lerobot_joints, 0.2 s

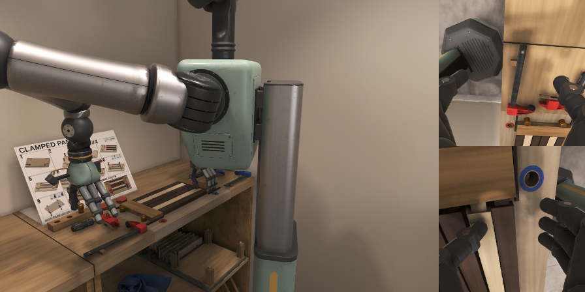R joints 53 95 -88 133 -66 -13 -32, 216 -402 901, -14 6 -99, -90 40 16, 60, tips 0 -38 144, 23 39 147, 0 39 147, -23 39 146. L joints 108 35 -114 127 -71 4 -25, 407 151 1023, 0 1 -100, 91 -41 0, 99, tips 0 59 145, 23 -102 129, 0 -58 146, -23 -102 129. Torso joints 828. Base. Camera -119 852 1413, 20 -95 -24, -98 -21 1
{"right_j1.pos": 52.8, "right_j2.pos": 94.7, "right_j3.pos": -87.8, "right_j4.pos": 133.0, "right_j5.pos": -66.2, "right_j6.pos": -13.1, "right_j7.pos": -31.8, "right_grip.pos": 47, "right_thumb_x.pos": 0.0, "right_thumb_y.pos": -38.2, "right_thumb_z.pos": 144.2, "right_index_x.pos": 23.0, "right_index_y.pos": 39.5, "right_index_z.pos": 146.6, "right_middle_x.pos": 0.0, "right_middle_y.pos": 39.1, "right_middle_z.pos": 146.6, "right_ring_x.pos": -23.0, "right_ring_y.pos": 39.3, "right_ring_z.pos": 146.5, "left_j1.pos": 107.9, "left_j2.pos": 35.4, "left_j3.pos": -113.5, "left_j4.pos": 127.2, "left_j5.pos": -71.4, "left_j6.pos": 3.8, "left_j7.pos": -24.7, "left_grip.pos": 78, "left_thumb_x.pos": 0.0, "left_thumb_y.pos": 59.0, "left_thumb_z.pos": 145.2, "left_index_x.pos": 23.0, "left_index_y.pos": -102.2, "left_index_z.pos": 129.3, "left_middle_x.pos": 0.0, "left_middle_y.pos": -57.7, "left_middle_z.pos": 146.5, "left_ring_x.pos": -23.0, "left_ring_y.pos": -102.4, "left_ring_z.pos": 129.1, "t1.pos": 827.7, "forward.pos": 0.0, "left.pos": 0.0, "turn_left.pos": 0.0}

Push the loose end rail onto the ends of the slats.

{"right_j1.pos": 53.3, "right_j2.pos": 94.8, "right_j3.pos": -86.9, "right_j4.pos": 133.1, "right_j5.pos": -67.9, "right_j6.pos": -11.5, "right_j7.pos": -31.4, "right_grip.pos": 52, "right_thumb_x.pos": 0.0, "right_thumb_y.pos": -44.2, "right_thumb_z.pos": 146.2, "right_index_x.pos": 23.0, "right_index_y.pos": 39.1, "right_index_z.pos": 147.1, "right_middle_x.pos": 0.0, "right_middle_y.pos": 39.3, "right_middle_z.pos": 146.7, "right_ring_x.pos": -23.0, "right_ring_y.pos": 39.2, "right_ring_z.pos": 146.5, "left_j1.pos": 108.0, "left_j2.pos": 35.4, "left_j3.pos": -113.5, "left_j4.pos": 127.3, "left_j5.pos": -71.5, "left_j6.pos": 3.9, "left_j7.pos": -24.7, "left_grip.pos": 79, "left_thumb_x.pos": 0.0, "left_thumb_y.pos": 59.4, "left_thumb_z.pos": 145.1, "left_index_x.pos": 23.0, "left_index_y.pos": -102.0, "left_index_z.pos": 129.0, "left_middle_x.pos": 0.0, "left_middle_y.pos": -57.7, "left_middle_z.pos": 146.4, "left_ring_x.pos": -23.0, "left_ring_y.pos": -102.0, "left_ring_z.pos": 129.2, "t1.pos": 827.3, "forward.pos": 0.2, "left.pos": -0.1, "turn_left.pos": 0.0}
